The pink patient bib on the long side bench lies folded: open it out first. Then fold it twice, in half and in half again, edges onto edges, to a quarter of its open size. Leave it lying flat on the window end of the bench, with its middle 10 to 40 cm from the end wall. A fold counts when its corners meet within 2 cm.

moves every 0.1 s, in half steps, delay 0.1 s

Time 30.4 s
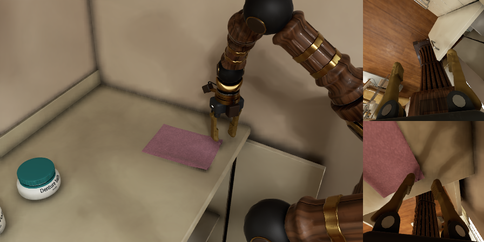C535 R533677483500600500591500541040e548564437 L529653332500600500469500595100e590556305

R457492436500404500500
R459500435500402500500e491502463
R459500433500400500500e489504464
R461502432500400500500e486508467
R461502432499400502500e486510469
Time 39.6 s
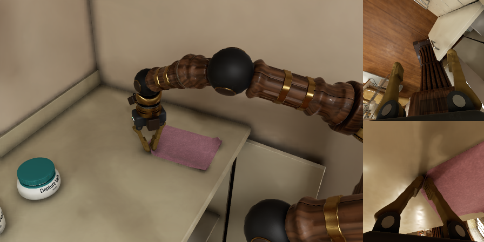C535 R481683475499600500593501536001e531592428 L529653332500600500469500595100e590556305

R538470509500506500500
R540474507500518500500
R539482505500530500500
R540488500500538500500e494512475
R539492499500540500500
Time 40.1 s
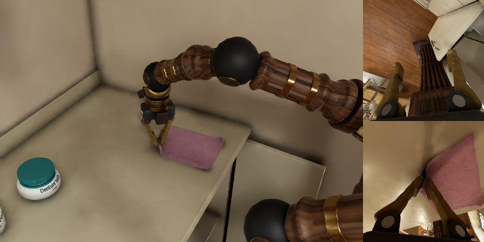C535 R487679477499600500596501529001e533586427 L529653332500600500469500595100e590556305

R529494500500530500500
R518496499
hold
hold
hold
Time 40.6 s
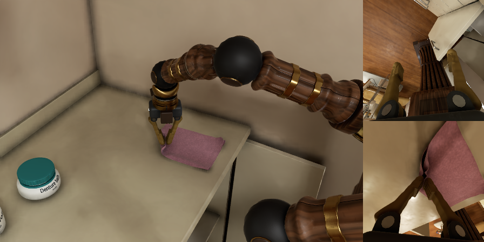C535 R492678476499600500599501511001e533584424 L529653332500600500469500595100e590556305

hold
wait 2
R516498499500514500500
R530498495500528500500
R541496492500540500500
R545496490500544500500
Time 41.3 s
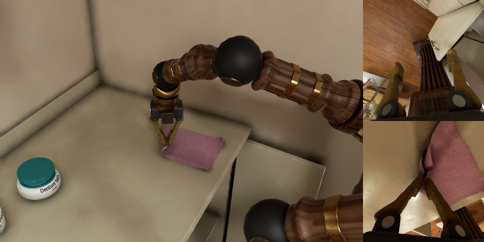C535 R493678476500600500600500505001e534584423 L529653332500600500469500595100e590556305

R545496490500544500500
R548496492500544500500
R548496492500546500500
R547496490500546500500
R549494489500546500500e495514464
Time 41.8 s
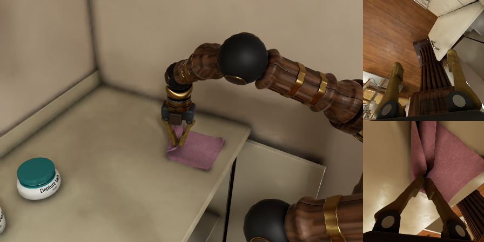C535 R501678474500600500597500476001e535581419 L529653332500600500469500595100e590556305

R550492485500544500500
R556486479500544500500
R559482474500542500500
R546484480499532498500
R529490487
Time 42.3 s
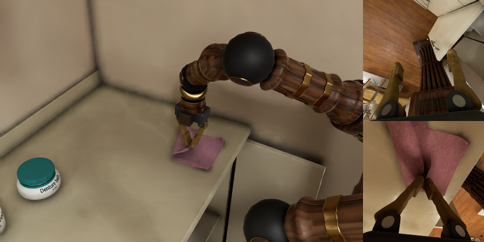C535 R511676471499600501585501448001e537578413 L529653332500600500469500595100e590556305

hold
hold
hold
hold
hold
hold
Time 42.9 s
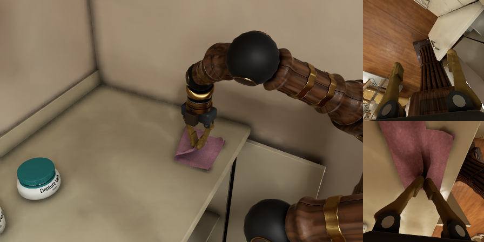C535 R514675469501600500581500441001e538577411 L529653332500600500469500595100e590556305

hold
R510498486501510502500
R516498470501516502500
R521502458501522502500
R524506455500520500500
R523514460498518501500
